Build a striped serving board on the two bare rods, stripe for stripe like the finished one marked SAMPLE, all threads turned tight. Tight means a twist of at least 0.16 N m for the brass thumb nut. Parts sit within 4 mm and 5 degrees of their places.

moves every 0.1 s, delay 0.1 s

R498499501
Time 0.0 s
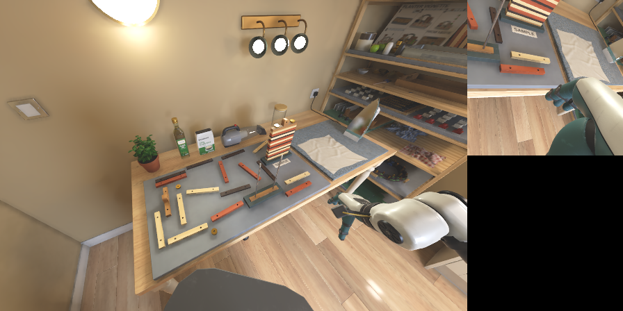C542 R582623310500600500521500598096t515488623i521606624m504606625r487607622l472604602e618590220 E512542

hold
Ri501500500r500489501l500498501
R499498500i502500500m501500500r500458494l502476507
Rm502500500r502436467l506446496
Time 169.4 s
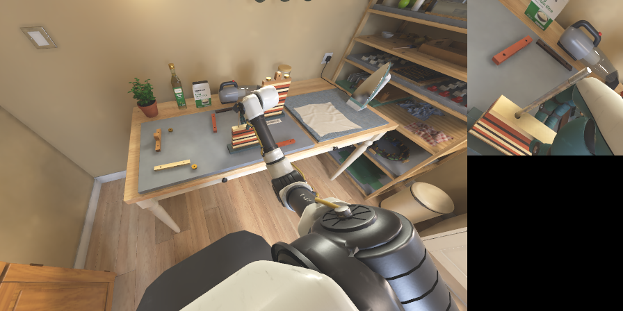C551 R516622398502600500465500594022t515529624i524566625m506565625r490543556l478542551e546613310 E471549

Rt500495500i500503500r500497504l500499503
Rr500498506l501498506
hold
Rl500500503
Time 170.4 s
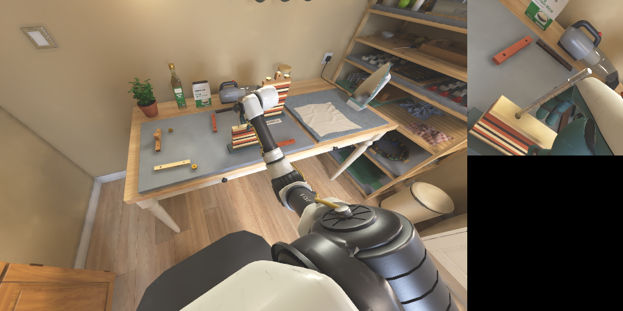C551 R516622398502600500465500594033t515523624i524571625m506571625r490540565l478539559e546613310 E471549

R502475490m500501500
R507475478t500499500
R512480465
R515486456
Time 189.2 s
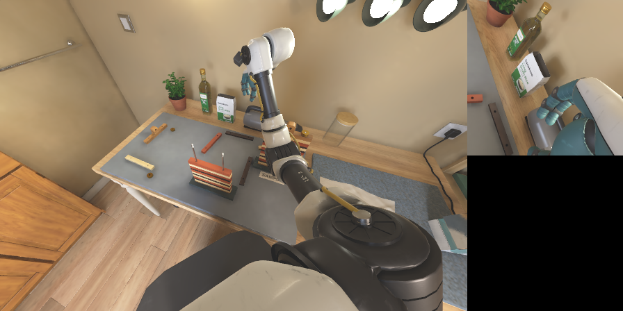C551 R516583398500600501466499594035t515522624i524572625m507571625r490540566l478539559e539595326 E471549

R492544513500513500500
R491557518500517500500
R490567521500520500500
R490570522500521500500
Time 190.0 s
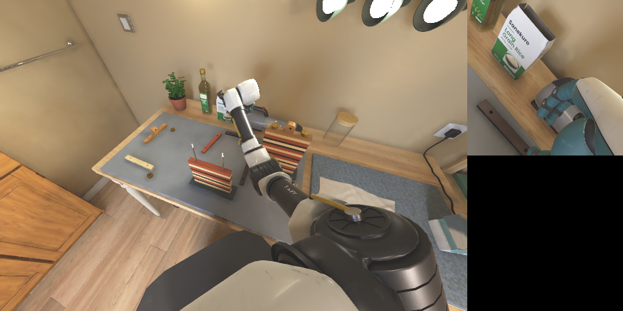C551 R510628413500600499512501599035t515522624i524572625m507571625r490540566l478539559e524607315 E471549

R492550516501516500500
R494536512501512500500
R497519507
hold
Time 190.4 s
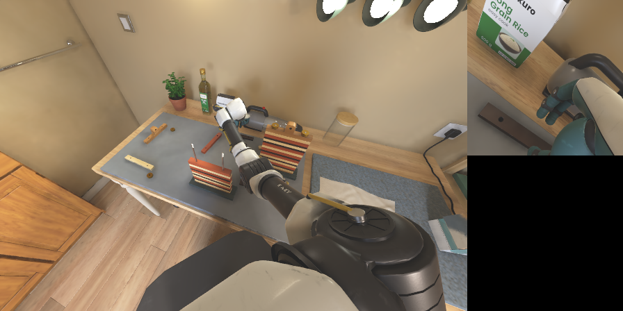C551 R508647419500600499531501595035t515522624i524572625m507571625r490540566l478539559e518603317 E471549

hold
hold
hold
R499505499500501500500
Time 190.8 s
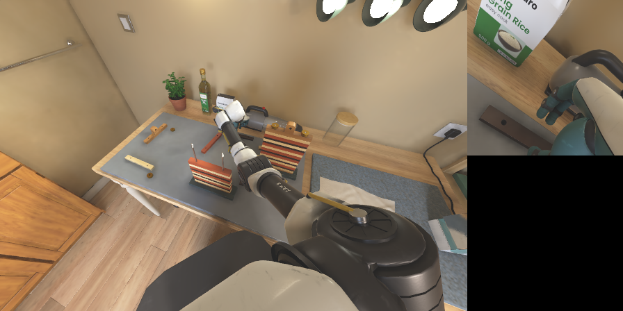C551 R508648420500600500532500595035t515522624i524572625m507571625r490540566l478539559e518603317 E471549

R498512500
R498516500
R498515500
R499513499
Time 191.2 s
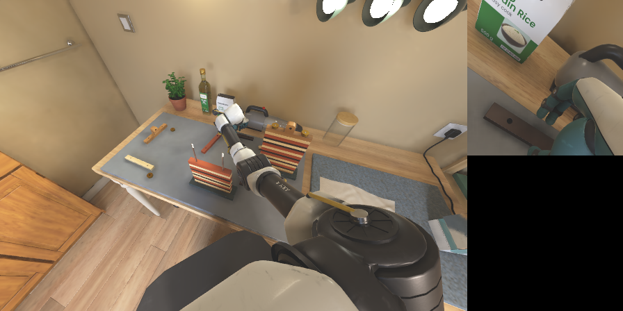C551 R507654420500600500532501595035t515522624i524572625m507571625r490540566l478539559e517602318 E471549

R500509498t500506500i500495500m500495500
R500505498t500510500i500490500
R500502498t500504500m500495500
Rt500504500i500495500m500495500
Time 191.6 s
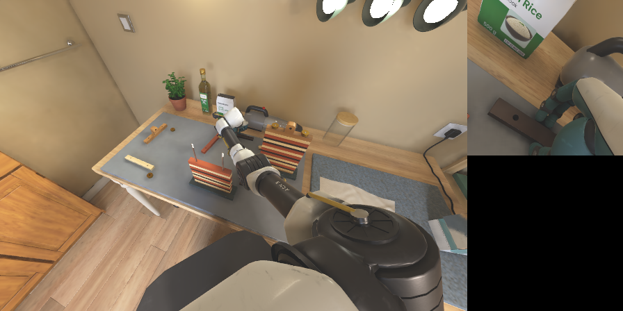C551 R507657420500600500532500595023t515527624i524564625m507567625r490540566l478539559e517601318 E471549

Rt500504500i500498500m500495500
Rt500499500i500499500m500499500
Rt501507498i499496499m499498499r500500499
R501499499t502515495i499493497m499495497r500500497l501500498
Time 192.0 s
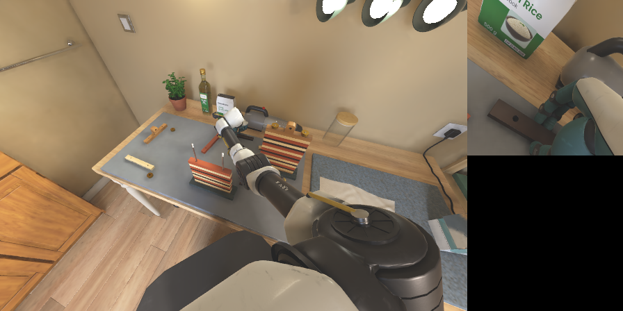C550 R507657420500600500532500595021t514528624i524563625m506564625r490540566l478539559e517601319 E471549

Rt503521493i499490496m499492496
Rt502519494i499490497r500500497l501501497
R500498498m500492497r500500497
Ri498490497l501500498
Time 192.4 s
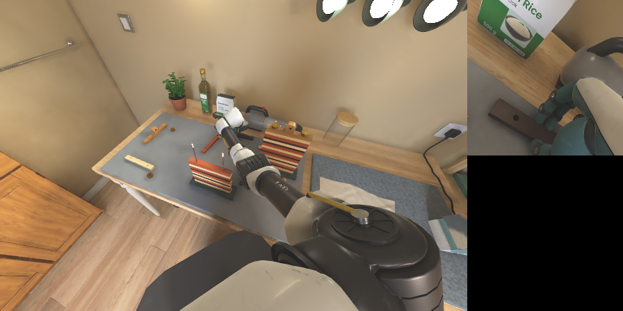C551 R507657420500600500532500595017t515530623i524562625m506563624r490540562l479540556e517601318 E471549

Rr500500497l500500498
Rl500500498
R500493498
R500482498r500501497l500501498
R501465498500501500500
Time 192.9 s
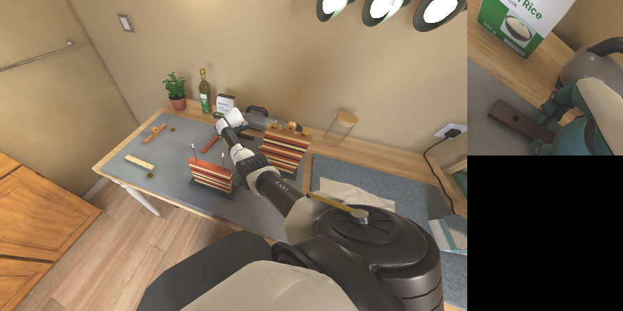C551 R507656420500600500533500595017t514530624i523562625m506562624r490540559l479540554e517602318 E471549

R503449497500504500500
R505438495500507500500r499501499l500501498
R507432494500510500500
R509430493500512500500
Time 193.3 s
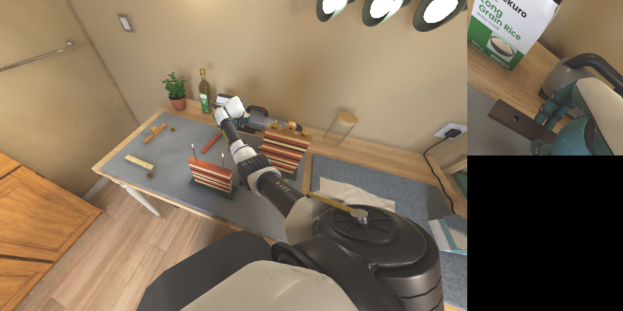C551 R509637419499600500538500592017t514530624i523562625m506562624r490541557l478541551e518601319 E471549

R510429493500513499500r500502499
R510429492500513499500
R509429492500513500500
R509430493499512500500
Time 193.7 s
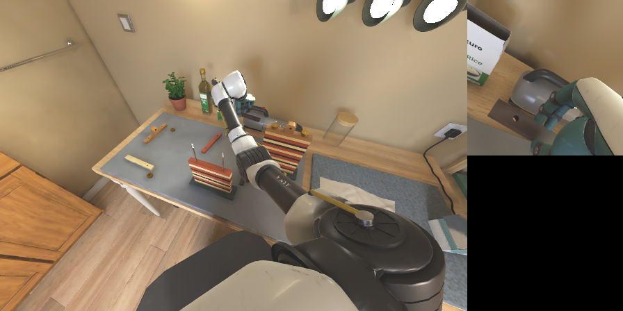C551 R512611417500600501553499585017t514530624i523562625m506562624r490543556l478542551e516593324 E471549

R509433493499511500500
R508442494499509500500
R506456495500507500500
R503473497500504499500
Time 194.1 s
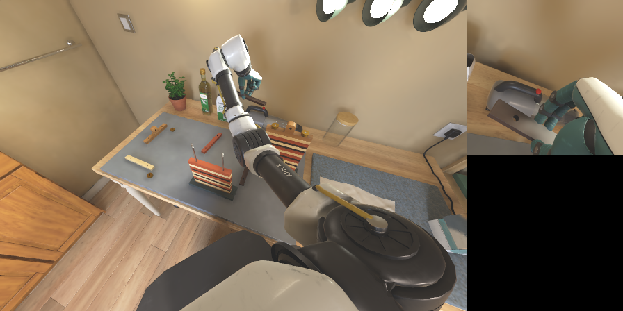C551 R516588415499600500564500577017t514530624i523562625m506562624r490543556l478542551e513581329 E471549

R501487498500502499500
hold
hold
hold
